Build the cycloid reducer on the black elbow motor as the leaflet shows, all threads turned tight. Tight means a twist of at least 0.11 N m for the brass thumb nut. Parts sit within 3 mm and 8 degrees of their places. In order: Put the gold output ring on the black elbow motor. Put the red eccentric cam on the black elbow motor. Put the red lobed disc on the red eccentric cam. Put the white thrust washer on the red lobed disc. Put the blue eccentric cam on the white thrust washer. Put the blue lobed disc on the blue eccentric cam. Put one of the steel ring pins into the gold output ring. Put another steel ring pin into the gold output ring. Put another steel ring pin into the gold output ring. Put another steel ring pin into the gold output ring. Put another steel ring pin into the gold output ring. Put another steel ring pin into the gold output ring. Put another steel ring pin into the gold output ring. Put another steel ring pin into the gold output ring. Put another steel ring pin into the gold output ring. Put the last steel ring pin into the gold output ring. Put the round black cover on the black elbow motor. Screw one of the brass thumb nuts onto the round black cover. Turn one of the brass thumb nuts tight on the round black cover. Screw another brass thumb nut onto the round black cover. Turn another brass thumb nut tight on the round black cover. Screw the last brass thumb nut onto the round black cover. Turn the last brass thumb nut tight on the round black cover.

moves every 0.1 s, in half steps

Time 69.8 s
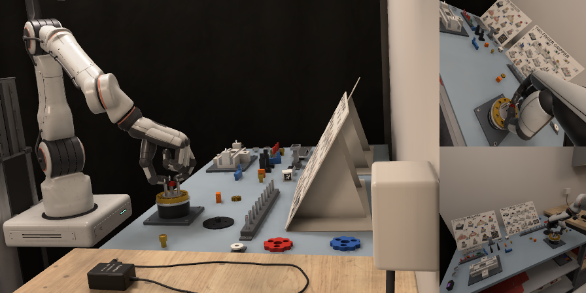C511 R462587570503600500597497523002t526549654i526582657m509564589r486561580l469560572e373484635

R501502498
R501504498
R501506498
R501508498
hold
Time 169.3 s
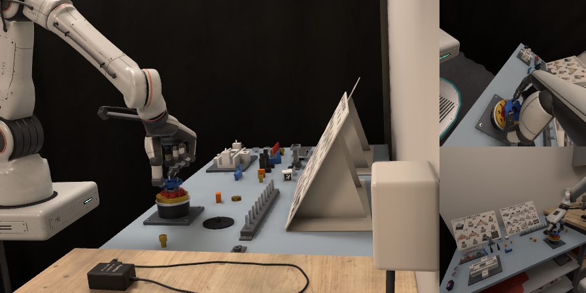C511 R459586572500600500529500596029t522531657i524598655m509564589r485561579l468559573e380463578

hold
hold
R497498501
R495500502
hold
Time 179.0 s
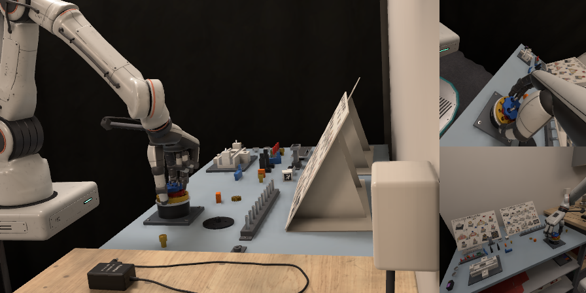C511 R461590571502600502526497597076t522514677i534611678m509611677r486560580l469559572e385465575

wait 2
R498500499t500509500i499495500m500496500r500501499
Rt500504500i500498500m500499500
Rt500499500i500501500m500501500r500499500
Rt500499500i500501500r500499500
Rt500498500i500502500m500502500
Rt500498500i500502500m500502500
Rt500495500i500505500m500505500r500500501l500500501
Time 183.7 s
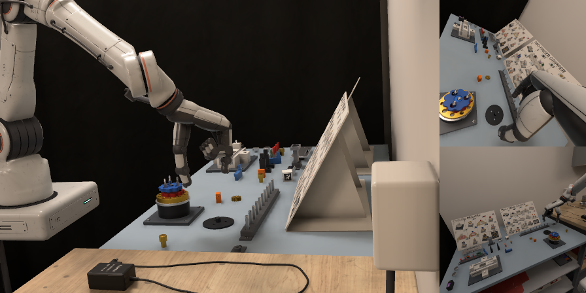C511 R488576544505600505585493552056t521510677i521613677m509562606r485557594l470556585e385465571

R567540431497550492500t500510498i502488479
R566546432497552492500t500510495i502490484
R561554439497552492500t500509489i502490492
R549560451497548492500t501510482i501490498
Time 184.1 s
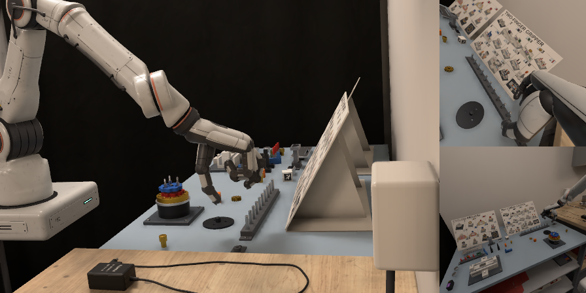C511 R503586529509600503598490517035t522524672i523599657m509562605r485557594l470556585e394470566

R528558475496534494500t501506486i502489499
R508544492493522495500t501508489i501489500
R498522499t502510495i501495500
Rt501510497i500495500
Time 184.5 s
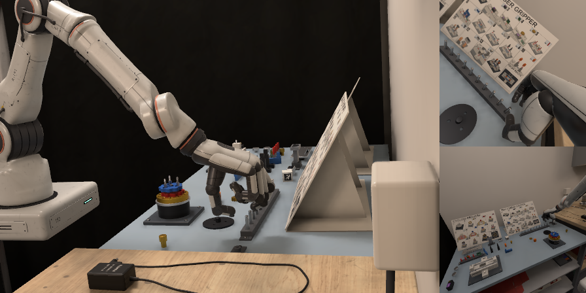C511 R507595526512599500599488499018t523535656i525587657m509561605r485557594l470556585e398472565

R499498502t501507499
Rt500507500
Rt500503500
Rt501503498i501494497m500500498r500500498l501500498
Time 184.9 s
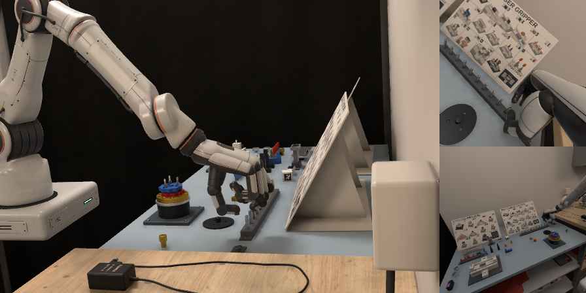C511 R507595526512599499599488499008t524544655i525585657m509561605r485557594l470556585e398472565

Rt500502500i500499500m500501500r501500500l501500500
Rt500504500
Rt500504501r500500501l500500501
Rt501504499i501496498m500500499r500500499l500500499
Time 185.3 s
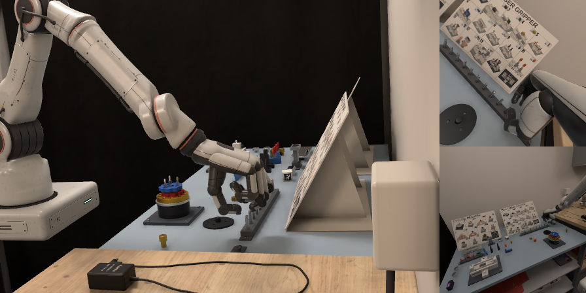C511 R507595526512599499599488499004t524547654i525584657m509562605r486557594l470555585e398472565

Rt500502500i501500500m499500501r499500500l500500501
Rl501500500
Ri499502501m500500502r500500501l500500501
R497502501
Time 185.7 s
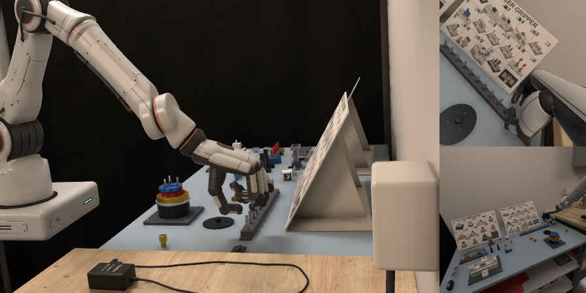C511 R507595526512599499599488499002t524549654i526584657m508562605r486557594l470555585e398472565

R499510502
R499514502
R497512501503500499500
R497506501l501500500
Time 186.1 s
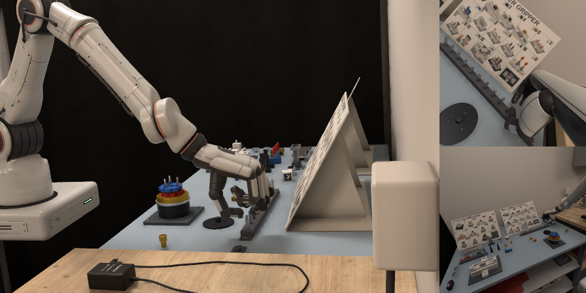C511 R507598526512599500599488499002t524549654i525584657m509562606r486557594l469555585e399473564

R498502499500500500500
Ri501500500m499500500
hold
Ri500499500
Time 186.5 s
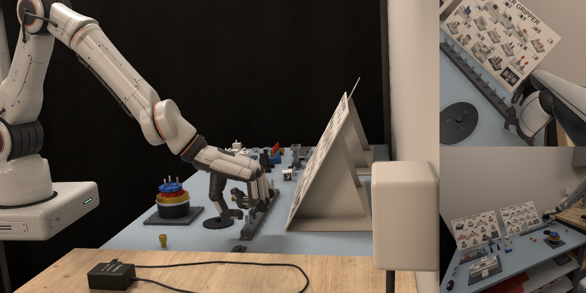C511 R507599526512599500599488499002t524549654i526584657m508562606r486557594l470555585e399473564

Rt500505500i500495500
hold
Ri501495500
Rt500503500i501494499
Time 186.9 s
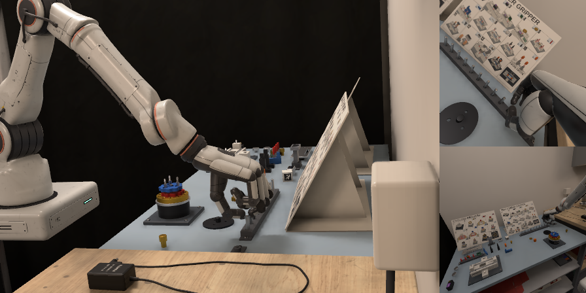C511 R507599526512599500599488499000t524554655i527579657m508561605r486557594l470555585e399473564

Rt500503500
Rt500499500i500498500
Rt501502498i500498498m500500499r500500499l500500499
Rt501503498i500497498m501500496r500500496l500500497
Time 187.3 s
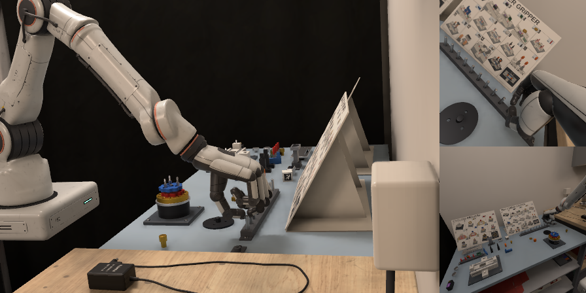C511 R507599526512599500599488499000t524554654i527577657m508561605r486557594l470555584e399473564

R497498501t501504498i500496498m501500495l500500496
R497494501m501500495r500500496
R497490501m500500495r500500496l501501496
R497486501m500500496r500500496
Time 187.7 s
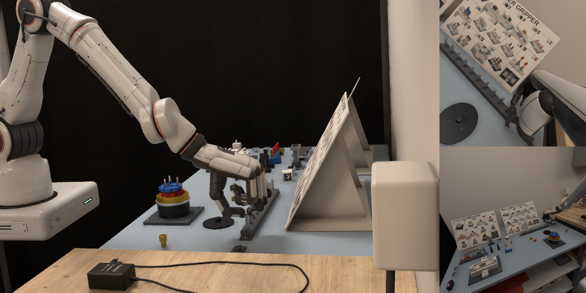C511 R507597526512599500599488499000t524554655i526577657m509562598r486557588l470556580e399473564

R497482501m500500496r500500496l501501497
R500478500m500500496r500501496l500501497
R500468500500502500500
R497454501500506500500m500501496r499501497l500501497
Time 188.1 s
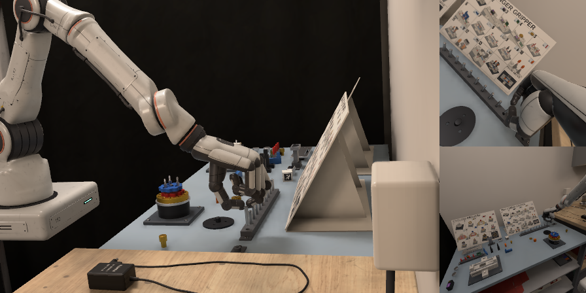C511 R507592526512599499599488498000t524554655i526577657m509562594r486558584l470557576e397472566

R488444508500516500500t500505498m500501497r499501497l500501497
R477442518500526500500m500501497
R465454526500530500500i501495497m500501498r500502498l500501498
R455470533500528500500t501506497i501494497m500501498r500502498
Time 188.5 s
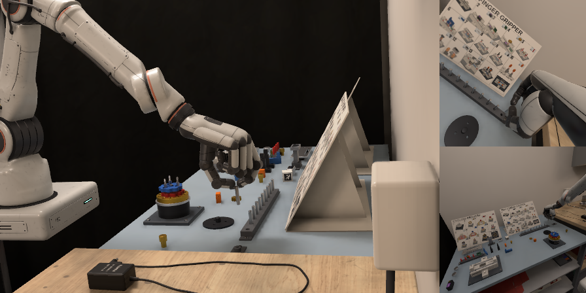C511 R502581530513599497597487479000t524554655i526577657m509563590r486559581l469559573e387465574

R456484531499524502500t501507496i501493496l500501499
R462490527499518502500t501508496i501492496r499502499
R472494520499514502500t501509495
R476496516499510502500
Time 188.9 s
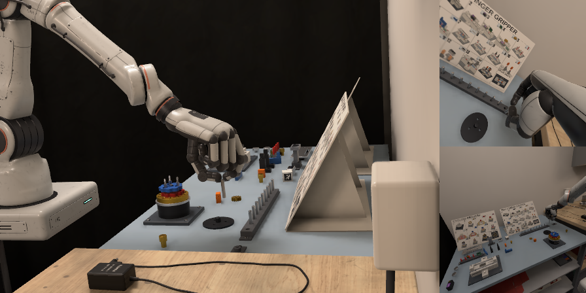C511 R495578535513599495593486466000t524554655i526577657m509564589r485561580l469559572e377462581

R479496513501508503500
R483496510501506503500i502491495r500500499
R483496508499506502500
R485496511500508500500
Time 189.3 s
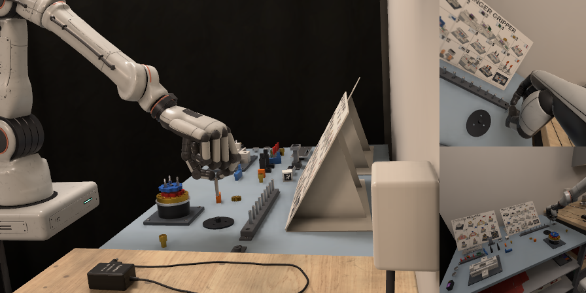C511 R491578538512599495591487461000t524554655i527577657m509564589r485561579l469559572e373461583

R485496511500508500500t501506497i501494497
R485496511499506502500t501507496i501493496
R485496511499508502500t501507497i501494497
R482494512500508500500i501493496
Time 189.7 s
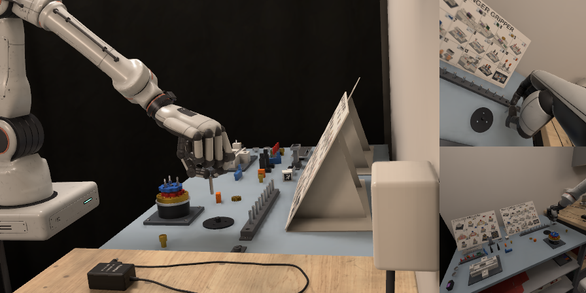C511 R488577540512599494589487456000t524554655i526577657m509564589r485561579l469559572e370460585

R478492517500510500500t501508496i501492496
R472492519502514501500i501493496
R461490529502520501500
R448486541499526502500t502509495i502492495
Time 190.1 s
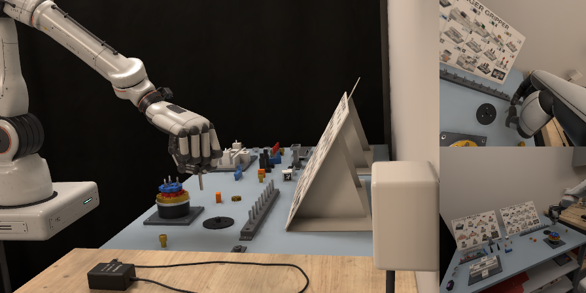C511 R481575546511599494583487445000t524554655i526577657m509564589r485561579l469559572e362459588

R432480551499534502500
R420478559500540500500t501509495
R415480561501542503500
R414480563500544504500
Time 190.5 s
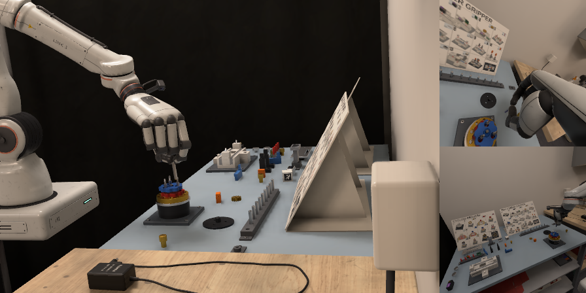C511 R464570558510599490562485423000t524554655i527577657m509564589r485561579l469559572e345460590

R423502558502546505500
R435534550504552506500
R457558534504542506500
R480566515504522506500
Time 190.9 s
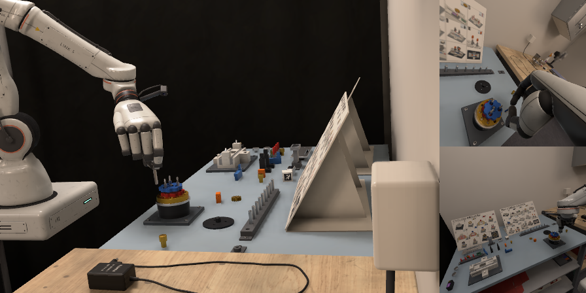C511 R452577567507599488534486407000t524554655i527577657m509564589r485561579l469559572e346460587

R495550502
R498522499502502505500
hold
Rt501508496i501493496
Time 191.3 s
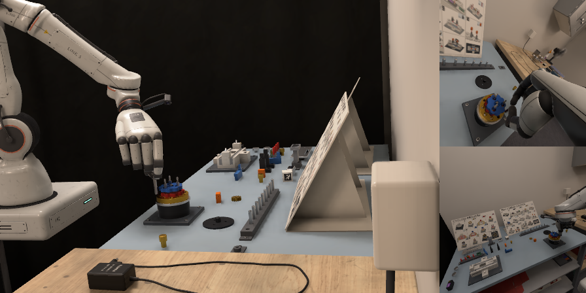C511 R452582567505599488533487406000t524554655i527577657m509564589r485561579l469559572e353460588

R498500499t500505497i500496498
Rt500504498
hold
R501502498m500500501r500500501
